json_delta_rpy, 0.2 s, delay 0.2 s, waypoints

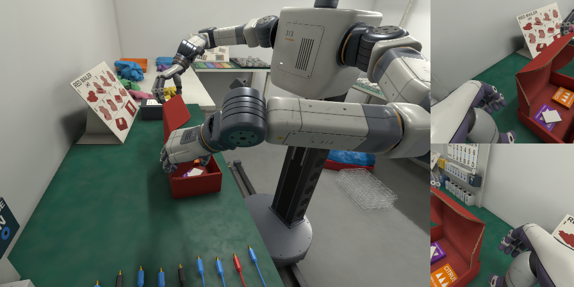R 520 -194 201, 13 43 -89, 96 16 21, 44, tips 15 18 124, 21 76 126, 4 76 125, -12 77 122, -27 79 109. L 600 169 190, -24 -35 -91, -77 64 -4, 44, tips 15 -17 124, 21 -76 126, 4 -77 125, -13 -77 122, -27 -79 109. Base. Camera 773 556 496, -45 -73 -52, -87 49 6

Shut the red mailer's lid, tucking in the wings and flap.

{"right": {"position": {"x": 48.2, "y": 53.4, "z": -2.4}, "rotation": {"roll": 3.3, "pitch": 10.8, "yaw": 3.8}, "grip": 0.46, "thumb": {"thumb_x": 0.1, "thumb_y": -0.3, "thumb_z": 0.0}, "index": {"index_x": 0.0, "index_y": 0.2, "index_z": 0.0}, "middle": {"middle_x": 0.0, "middle_y": 0.3, "middle_z": 0.3}, "ring": {"ring_x": 0.0, "ring_y": -0.2, "ring_z": 0.0}, "little": {"little_x": 0.0, "little_y": -0.4, "little_z": 0.0}}, "left": {"position": {"x": 19.0, "y": -68.7, "z": 10.1}, "rotation": {"roll": -0.7, "pitch": 0.5, "yaw": 0.6}, "thumb": {"thumb_x": 0.1, "thumb_y": 0.3, "thumb_z": 0.0}, "index": {"index_x": -0.7, "index_y": 0.0, "index_z": -0.7}, "middle": {"middle_x": 0.0, "middle_y": -0.2, "middle_z": 0.0}, "ring": {"ring_x": 0.0, "ring_y": 0.1, "ring_z": 0.0}, "little": {"little_x": 0.0, "little_y": 0.1, "little_z": 0.0}}, "base": {"forward": -0.2, "left": 0.0, "turn_left": 0.0}}
